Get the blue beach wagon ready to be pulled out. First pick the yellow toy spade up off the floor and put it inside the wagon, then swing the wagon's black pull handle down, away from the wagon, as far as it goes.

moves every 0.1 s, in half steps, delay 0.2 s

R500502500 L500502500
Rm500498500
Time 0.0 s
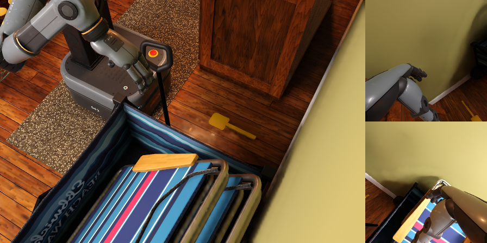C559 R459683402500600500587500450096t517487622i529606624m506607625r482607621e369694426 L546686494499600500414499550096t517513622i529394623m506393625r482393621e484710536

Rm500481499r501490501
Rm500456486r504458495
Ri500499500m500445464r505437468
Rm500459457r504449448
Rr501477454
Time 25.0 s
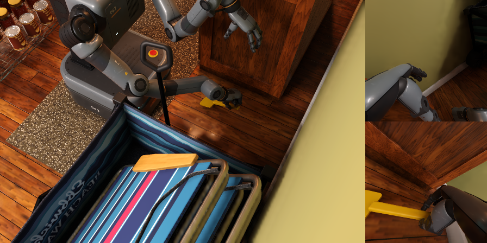C559 R550866498518597486583492555008t516528624i525561625m506544567r487542559e443786468 L546753494499600500414499550096t517513622i529394623m506393625r482393621e485778535

R500462500e501456498 L500462500e501454498
R502460501e501456498 L500460500e502452497
R502464501e503456499 L500464500e501456498
R502472501e504458505 L500472500e499462502
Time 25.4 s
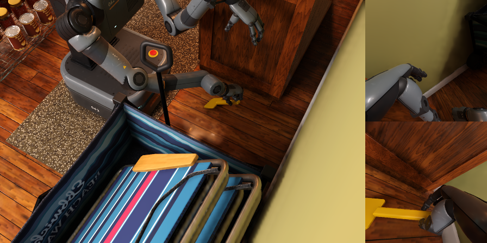C559 R550857498518597485583493555008t516528624i525561625m506544567r487542559e443777469 L546744494499600500414499550096t517513622i529394623m506393625r482393621e485769535

R500486500e502474504 L500486500e499476502
hold
hold
hold
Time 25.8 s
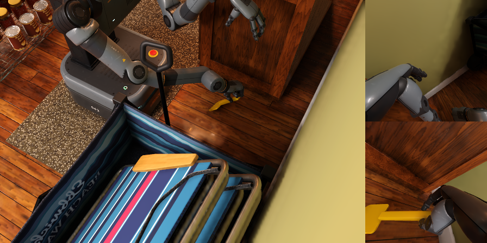C559 R550853498518597486583493555008t516528624i525561625m506544567r487542559e444771470 L546740494499600500414499550096t517513622i529394623m506393625r482393621e484764536

hold
hold
R496488507502502501500
R488474516502506501500
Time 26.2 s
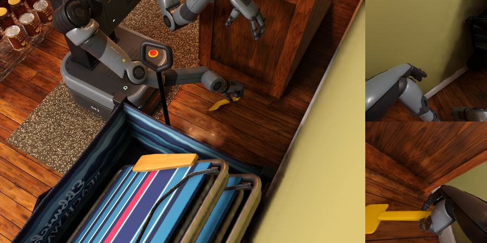C559 R550853498518597486583493555008t516528624i525561625m506544567r487542559e444772470 L546740494499600500414499550096t517513622i529394623m506393625r482393621e484764536

R477464528504512500500
R468460535507516500500
R459460546508520498500
R451466552509522501500
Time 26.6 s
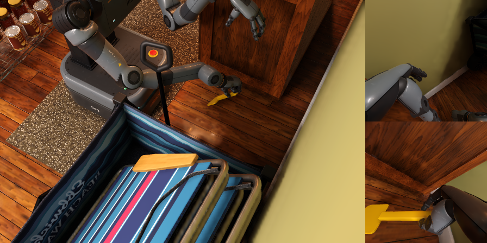C559 R545845503517598488587491549008t516528624i525561625m506544567r487542559e436776467 L546740494499600500414499550096t517513622i529394623m506393625r482393621e484764536

R452476555509522501500
R456484551507522500500
R459492546507520500500
R466496538507516500500
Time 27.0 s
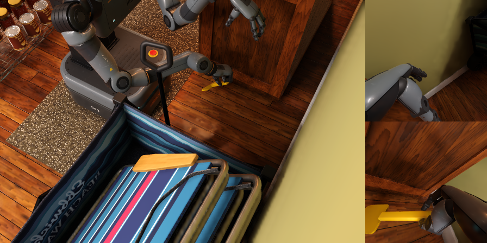C559 R536839513516598491593488535008t516528624i525561625m506544567r487542559e427782471 L546740494499600500414499550096t517513622i529394623m506393625r482393621e484764536

R473498530504512500500
R480498523504510500500
R489498515
hold
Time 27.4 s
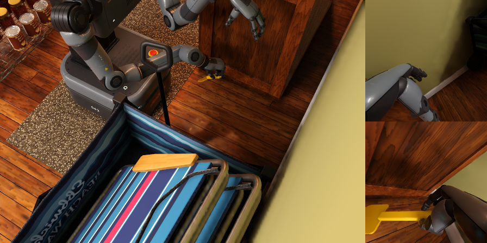C559 R529838522516599494596486523008t516528624i525561625m506544567r487542559e419787478 L546740494499600500414499550096t517513622i529394623m506393625r482393621e484764536

Rt502507499
hold
hold
R500498500 L500496500
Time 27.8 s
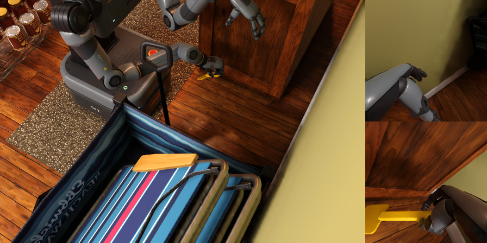C559 R529838522516599494596486522008t516528624i525561625m506544567r487542559e418787479 L546740494499600500414499550096t517513622i529394623m506393625r482393621e484764536

R500488500e504486493 L500488500e504482498
R500478500e503472495 L498478499e503472499
R502468501e501462498 L498470499e501462498
R500462500e501460498 L500462500e502456497
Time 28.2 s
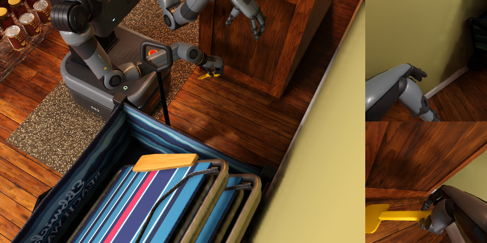C559 R529835522516599494596486522008t516528624i525561625m506544567r487542559e418785478 L546737494499600500414499550096t517513622i529394623m506393625r482393621e485761536

R500454500e502458497 L500452500e507448495
R500448500e500458496 L499448502e509446493
R499452502e501458498 L499454502e505450496
R500460500e500458500 L500460500e504454498
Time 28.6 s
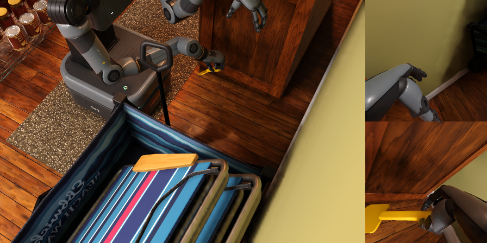C559 R529826522516599494596486522008t516528624i525561625m506544567r487542559e418778478 L546728494499600500414499550096t517513622i529394623m506393625r482393621e485754535

R500464500e500458500 L500462500e504454498
R500460500e501458498 L500460500e504454498
R500460500e501458498 L500462500e504454498
R500460500e501458498 L500460500e504454498
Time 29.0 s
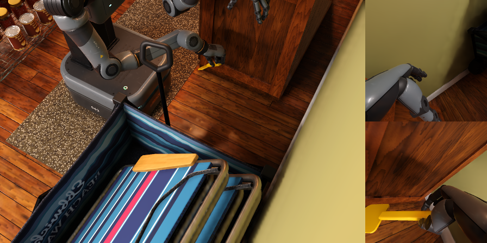C559 R529815522516599494596486522008t516528624i525561625m506544567r487542559e418767478 L546717494499600500414499550096t517513622i529394623m506393625r482393621e485743535

R500462500e500458500 L500462500e503454499
R500460500e500456500 L500460500e504454498
R500458500e501456498 L500458500e504452498
R502460501e501456498 L500460500e502454497
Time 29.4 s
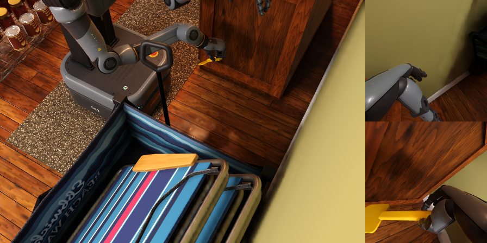C559 R529806522516599494596486522008t516528624i525561625m506544567r487542559e418758478 L546708494499600500414499550096t517513622i529394623m506393625r482393621e485734535

R500462500e501458498 L500462500e502454497
R500460500e501458498 L500462500e504454498
R500460500e500458500 L500460500e504454498
R500460500e500458500 L498460499e504454498
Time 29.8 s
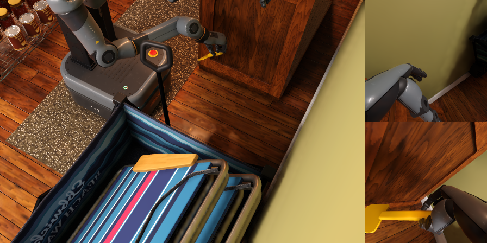C559 R529798522516599494596486522008t516528624i525561625m506544567r487542559e419751478 L546701494499600500414499550096t517513622i529394623m506393625r482393621e485727535

R500462500e500458500 L498462499e503456499
R500462500e501458498 L500462500e503454499
R500462500e501458498 L500460500e502454497
R500462500e501458498 L500462500e502454497
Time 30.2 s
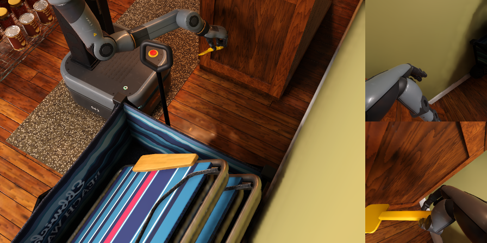C559 R529788522516599494596486522008t516528624i525561625m506544567r487542559e418740478 L546691494499600500414499550096t517513622i529394623m506393625r482393621e485716535

R500460500e501458498 L499462502e503454499
R500464500e500458500 L499466502e500456500
R500472500e502458501 L500472500e497462501
R499484502e502472501 L500484500e500472500
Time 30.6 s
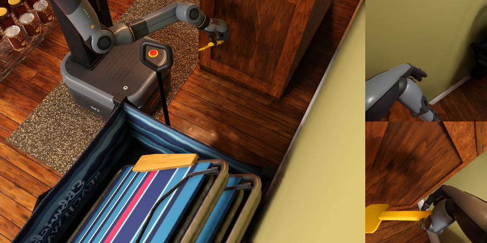C559 R529780522516599494596486522008t516528624i525561625m506544567r487542559e418731478 L546682494499600500414499550096t517513622i529394623m506393625r482393621e485707535

R501494503 L500494500
hold
hold
hold
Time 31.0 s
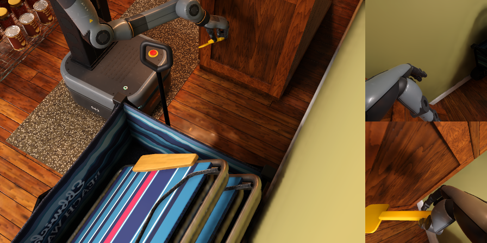C559 R529778522516599494596486522008t516528624i525561625m506544567r487542559e419727478 L546680494499600500414499550096t517513622i529394623m506393625r482393621e484704536

hold
R484490484500504500500
R466478466502510501500t503511497i499491497e467502465
R452466451504514500500i499490497m500501498r500501499e456500444
R445456440504516500500r500501498e440504456
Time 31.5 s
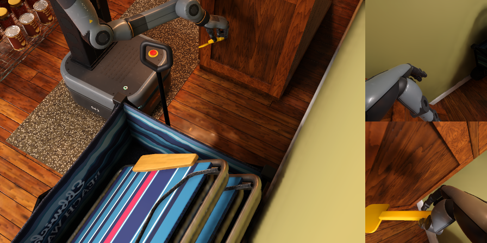C559 R526776520516599494597486520008t517528624i525561625m506544567r487542559e415728475 L546680494499600500414499550096t517513622i529394623m506393625r482393621e484704536

R444448430503516502500i499489497m500501498e433504468
R447442425502514501500
R455436423502510501500m500500499r500500499
R463432420502506501500
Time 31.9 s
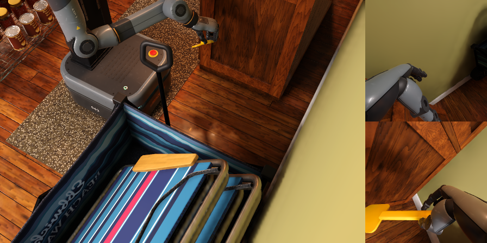C559 R516767509515599496598486510008t517529624i525562625m506545565r486543558e405728468 L546680494499600500414499550096t517513622i529394623m506393625r482393621e484704536

R473428419503504499500
R480426419501502498500
R489424420499498497500
R498422420499494497500
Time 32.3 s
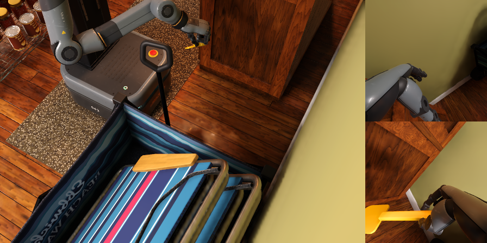C559 R508751490516599497599484504008t517529624i525561626m506545564r486543557e393724457 L546680494499600500414499550096t517513622i529394623m506393625r482393621e484704536

R504422421501492498500
R506420422501492498500
R506420422499492497500e507454437
R504420421499490497500
